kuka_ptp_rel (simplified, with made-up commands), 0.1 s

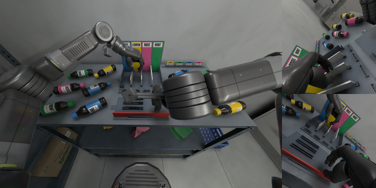R joints 114 29 -84 137 72 -99 106, 365 -53 974, 3 2 -100, 100 1 3, 14, tips 15 33 124, 23 61 125, 7 61 125, -10 40 66, -21 39 60. L joints 99 28 -75 73 108 -66 -39, 594 41 994, 13 -11 -99, -16 98 -13, 14, tips 15 -33 125, 24 -61 125, 6 -62 126, -10 -41 61, -22 -40 55. Torso joints 207. Base. Head 2 40. Camera 144 1 1290, 67 2 -74, 3 -100 0

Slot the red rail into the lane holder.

R: PTP_REL {A1 0.68, A2 -1.84, A3 -1.75, A4 -0.71, A5 -0.06, A6 0.88, A7 1.41}
R: GRIP(13.8)
L: PTP_REL {A1 0.84, A2 4.33, A3 -1.22, A4 5.56, A5 -2.47, A6 1.11, A7 8.30}
L: GRIP(14.2)
L: SET_ring({ring_x 0.0, ring_y -0.7, ring_z 1.7})
SET_torso({t1 2.5})
